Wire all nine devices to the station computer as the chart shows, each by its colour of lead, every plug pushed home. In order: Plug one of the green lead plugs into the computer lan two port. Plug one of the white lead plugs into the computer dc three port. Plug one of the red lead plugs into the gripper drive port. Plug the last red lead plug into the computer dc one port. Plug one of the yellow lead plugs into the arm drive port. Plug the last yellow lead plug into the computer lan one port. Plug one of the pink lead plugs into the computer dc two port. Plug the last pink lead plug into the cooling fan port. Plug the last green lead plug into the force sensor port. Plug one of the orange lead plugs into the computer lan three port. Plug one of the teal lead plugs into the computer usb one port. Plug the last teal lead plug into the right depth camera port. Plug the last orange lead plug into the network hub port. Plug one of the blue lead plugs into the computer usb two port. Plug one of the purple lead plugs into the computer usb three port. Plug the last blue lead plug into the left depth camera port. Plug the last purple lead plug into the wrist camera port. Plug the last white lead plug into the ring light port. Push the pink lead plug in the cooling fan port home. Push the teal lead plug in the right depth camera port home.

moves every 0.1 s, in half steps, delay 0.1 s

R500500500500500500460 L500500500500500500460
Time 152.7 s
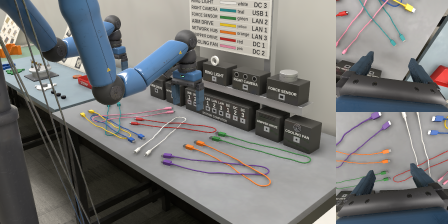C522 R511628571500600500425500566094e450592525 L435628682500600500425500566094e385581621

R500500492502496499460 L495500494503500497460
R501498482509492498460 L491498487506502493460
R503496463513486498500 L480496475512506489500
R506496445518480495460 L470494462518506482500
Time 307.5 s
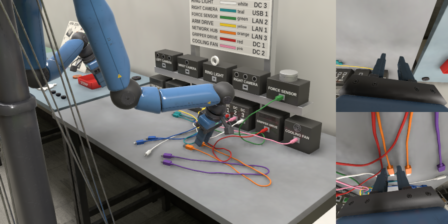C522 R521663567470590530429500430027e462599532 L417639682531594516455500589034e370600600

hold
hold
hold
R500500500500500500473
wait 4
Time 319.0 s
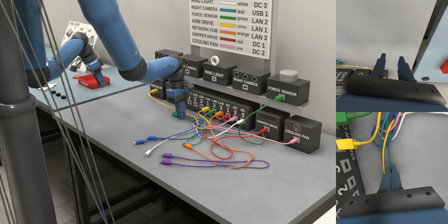C522 R507664632510599490431500427005e465588568 L417639682531594516455500589034e370600600

R483476509500496500500
R464482516500490500500
R446494526500486500500
R437500529500486500500
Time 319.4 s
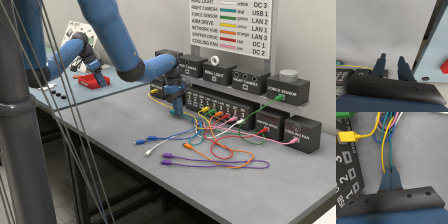C522 R501660635511599491436500424005e461589569 L417639682531594516455500589034e370600600

R437500529500486500500
R439500528501486502500
R439500530501484502500
R439502530502484501500
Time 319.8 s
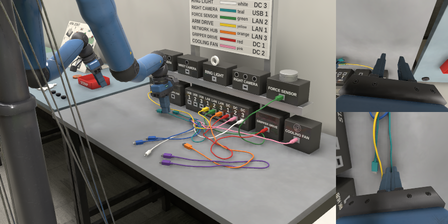C522 R487660641511599492444500417005e456589571 L417639682531594516455500589034e370600600

R444504527500486500500
R459510519499490502500
R478516512
R490514505502498501500
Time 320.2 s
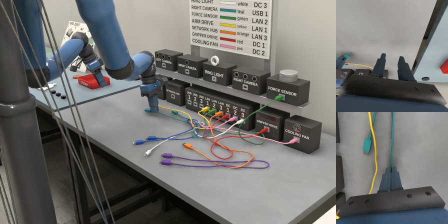C522 R476662646512599493452499412005e453587574 L417639682531594516455500589034e370600600

R498504501
hold
hold
hold
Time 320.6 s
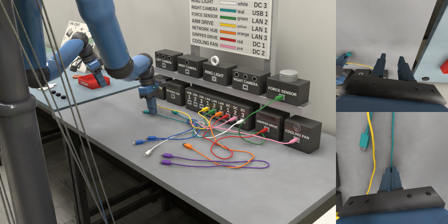C522 R476664647512599494453500412005e453588574 L417639682531594516455500589034e370600600

hold
R500500500498500499515
R500500500498500499513
hold
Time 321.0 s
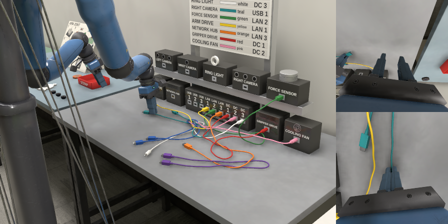C522 R476664647512599493453499412005e453587575 L417639682531594516455500589034e370600600

hold
hold
hold
R500488500
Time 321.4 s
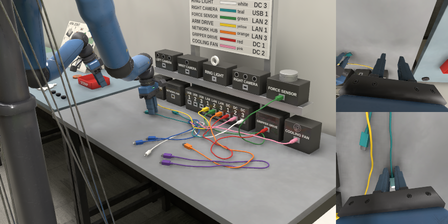C522 R476664647512599493453500412018e453587575 L417639682531594516455500589034e370600600

R498470501
R488462505505500510500
R475466505514500531500
R469470507520500546500
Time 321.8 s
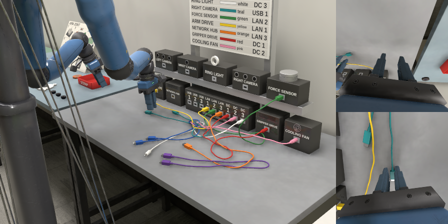C522 R473657648501600498453499412018e454589571 L417639682531594516455500589034e370600600

R469470514526500554500
R475472515527500550500
R485474516524500538500
R492480512516500524500
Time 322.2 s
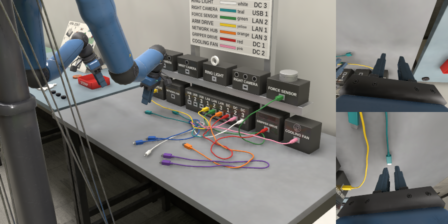C522 R467650651467593517453499412018e458591567 L417639682531594516455500589034e370600600

R496490505507500511500
hold
hold
hold
R519502499500508500517
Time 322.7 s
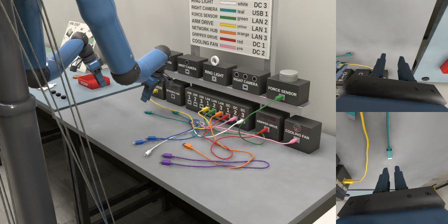C522 R467649652462591520453500412018e459591566 L417639682531594516455500589034e370600600

R544502499500518500500
R572500497500528500500
R592498494501534498500
R598498492501536498500
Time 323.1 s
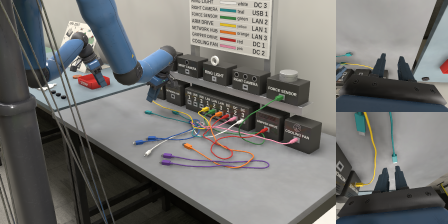C522 R479649651466591526440500420034e463590565 L417639682531594516455500589034e370600600

R595500491500536500500
R575500493500528500500
R550500494500518500500
R524498497500510500500
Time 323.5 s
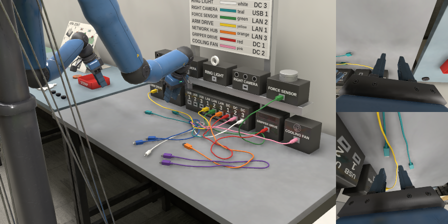C522 R497649649473590533423500437035e469589564 L417639682531594516455500589034e370600600

hold
hold
hold
hold
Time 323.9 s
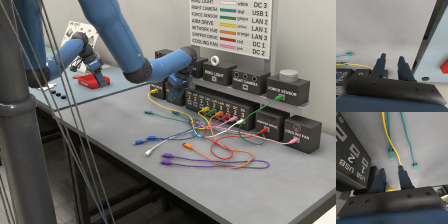C522 R499649649474590534421500439035e469589564 L417639682531594516455500589034e370600600

hold
R500500500500500500471
hold
hold
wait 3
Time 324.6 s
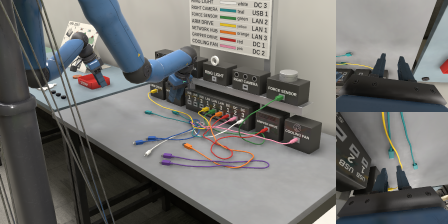C522 R499649649474590534421500439012e469589564 L417639682531594516455500589034e370600600

hold
hold
R502506494498504499500
R507516483498512499500
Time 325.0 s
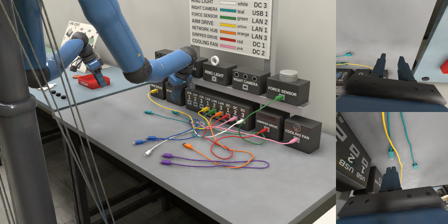C522 R499649649474591534421500439001e469589564 L417639682531594516455500589034e370600600

R508528480500514500500
R505540483501512498500
R503542489500508500500
R502536494500504500500
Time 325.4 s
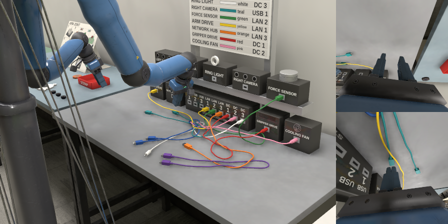C522 R501657645478591535415500447001e467591561 L417639682531594516455500589034e370600600

R502522501
R499510502
hold
hold
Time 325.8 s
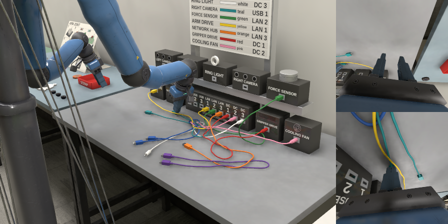C522 R501661645478591536415500448001e468591561 L417639682531594516455500589034e370600600

hold
hold
R500500500500500500520
hold
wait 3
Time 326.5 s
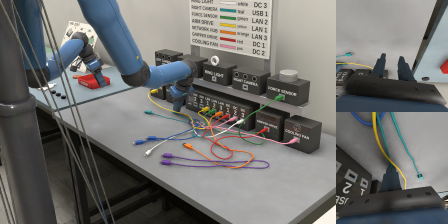C522 R501661645478591536415500448001e468591561 L417639682531594516455500589034e370600600

hold
hold
hold
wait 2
R497506503
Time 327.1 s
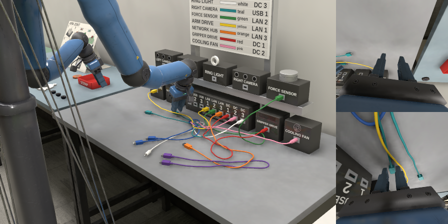C522 R501661645478591536415500448021e468591561 L417639682531594516455500589034e370600600

R494514507
R496510505
hold
R500500500
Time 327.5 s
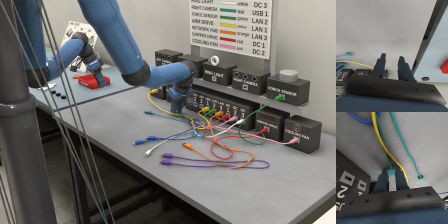C522 R500663646478591536415500448021e468590562 L417639682531594516455500589034e370600600

hold
R500500500500500500479
R500498500
hold
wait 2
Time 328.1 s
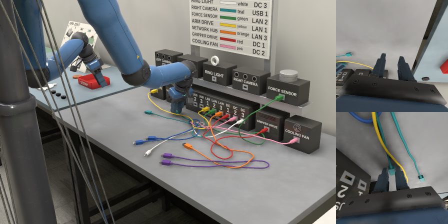C522 R500663646478591536415500448016e468590562 L417639682531594516455500589034e370600600

hold
R500498500
R500482500
R500462500500504500500
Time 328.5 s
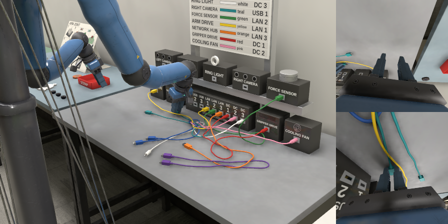C522 R500661646478591536415500448015e468591562 L417639682531594516455500589034e370600600

R499452496494518500500
R498452491487534500500
R500470492486546498500
R501494490486554498500
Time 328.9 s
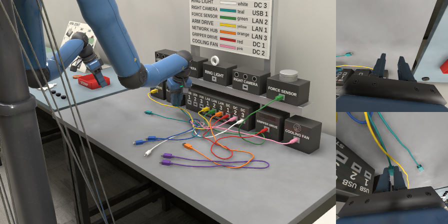C522 R500652645487594533405498469015e464593559 L417639682531594516455500589034e370600600

R501504490490560497500
R500504492493560496500
R502500492495560494500
R502498492499560496500
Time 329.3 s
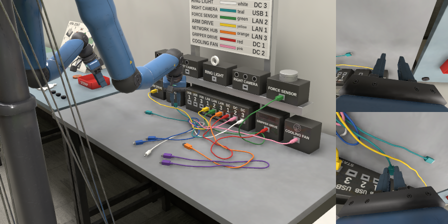C522 R501653643505596529401500515015e459595556 L417639682531594516455500589034e370600600

R502496494504560495500
R501494496506560493500
R504492501509558492500
R510492509512556493500
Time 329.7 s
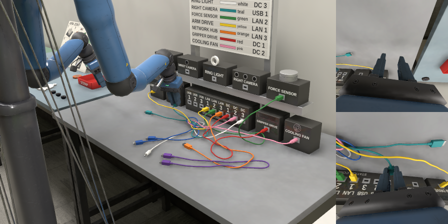C522 R501651642523594527418503558015e455596554 L417639682531594516455500589034e370600600

R523502520512546495500
R534512531509532497500
R534516531507516498500
R527514523
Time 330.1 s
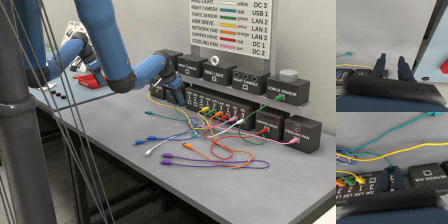C522 R508653648532591527436500577015e457594559 L417639682531594516455500589034e370600600

R516506511500500500500
hold
R499500498
hold
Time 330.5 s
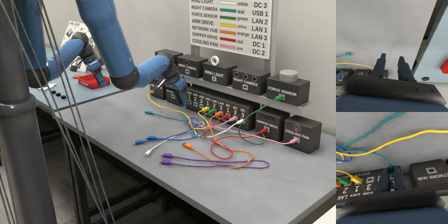C522 R510654649532591527436500577015e458593561 L417639682531594516455500589034e370600600

hold
hold
R505500504
R508498507
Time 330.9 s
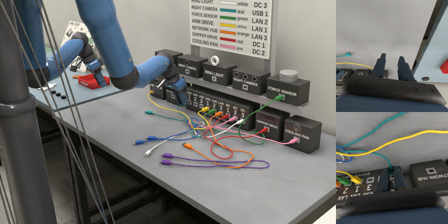C522 R510655650532591527436500577015e458593561 L417639682531594516455500589034e370600600

R508498507
R508498507
R510498509
R512500510500502500500
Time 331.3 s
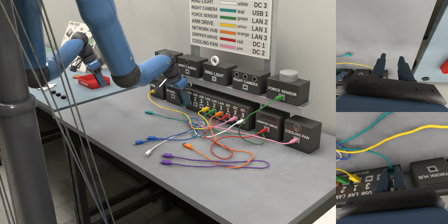C522 R512654651532591526436500577015e460592563 L417639682531594516455500589034e370600600

R510500509
R508500507
hold
hold
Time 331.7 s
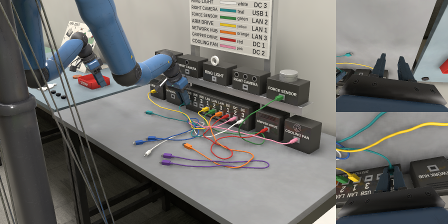C522 R512654651532591526436500577015e460591564 L417639682531594516455500589034e370600600

R512500510
R515500513
R517500513
R517500513
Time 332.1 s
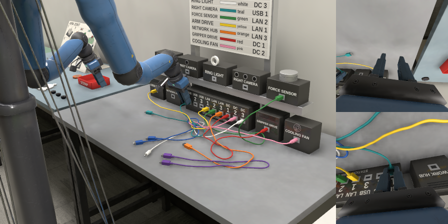C522 R513654652531592525436500577015e461590566 L417639682531594516455500589034e370600600

hold
R515500513
R507500506
R498500499
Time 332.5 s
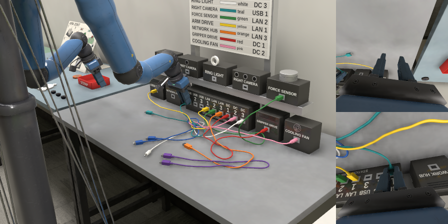C522 R513654652531591526436500577015e461591566 L417639682531594516455500589034e370600600

R497500497502500499500
hold
hold
hold
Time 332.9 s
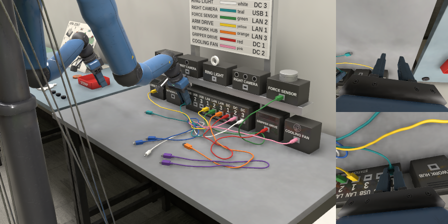C522 R513654652532591527436500577015e461591564 L417639682531594516455500589034e370600600

hold
R498500499500500500519
hold
hold
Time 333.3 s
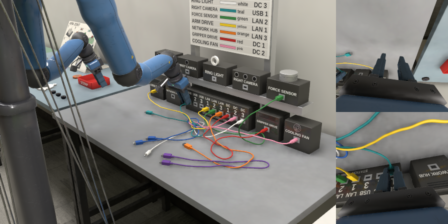C522 R513654652532591527436500577015e460591564 L417639682531594516455500589034e370600600

hold
hold
hold
R493490494
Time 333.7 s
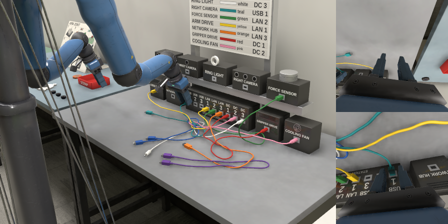C522 R513654652532591527436500577034e460591564 L417639682531594516455500589034e370600600

R483474487
R467464478498492501500
R447460469493478502500
R439470475488460505500
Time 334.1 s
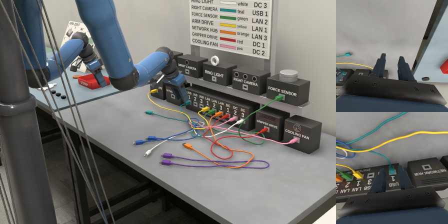C522 R505647647529592527430501572034e456595558 L417639682531594516455500589034e370600600

R444492492484444506500
R451510504486436506500
R455516510488434507500
R455514510491432508500
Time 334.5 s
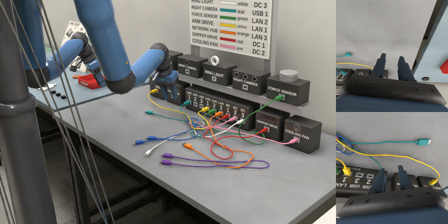C522 R494648647512596527405503532034e456595557 L417639682531594516455500589034e370600600

R456512508494432507500
R456508508498432508500
R454504507502432509500
R455504505504432507500
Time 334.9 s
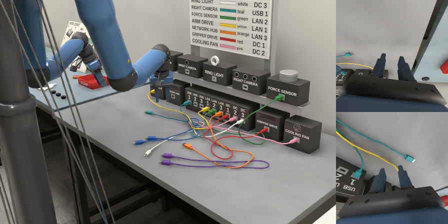C522 R483650649492596526402498480034e457594560 L417639682531594516455500589034e370600600

R457502506508432507500
R456498508512434508500
R457496506514434508500
R463496504515442507500
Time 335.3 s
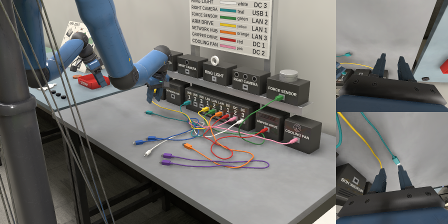C522 R474650650474593525425497434034e458593562 L417639682531594516455500589034e370600600

R472496504513456506500
R480494502510472503500
R492496500504488501500
R498500499
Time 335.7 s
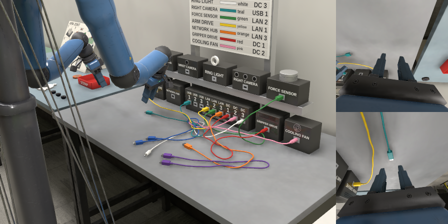C522 R469649651465591524443500418034e458592563 L417639682531594516455500589034e370600600

hold
hold
R505516497
R508534494
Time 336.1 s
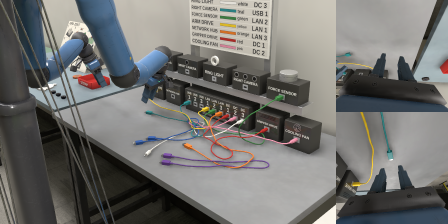C522 R470651650465591524443500418034e458592563 L417639682531594516455500589034e370600600

R508548494500502500500
R508554494
R506546495
R502532499
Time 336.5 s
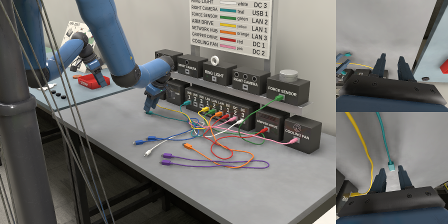C522 R471661649465591524442500418034e459592564 L417639682531594516455500589034e370600600

R500516500
hold
hold
hold
hold
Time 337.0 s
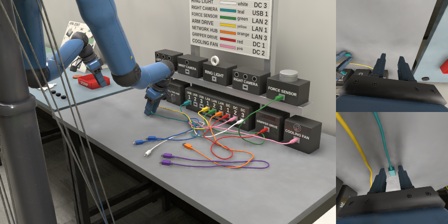C522 R471664649466591525442500419034e460592564 L417639682531594516455500589034e370600600

R500500500500500500466
hold
hold
hold
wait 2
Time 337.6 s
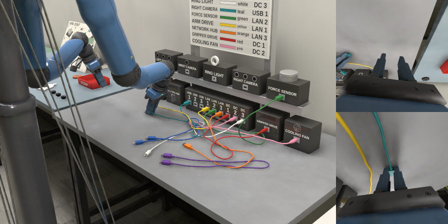C522 R471664649466591525442500419015e460592564 L417639682531594516455500589034e370600600

R500486500
R499466502
R499442502
R499420502502500501500
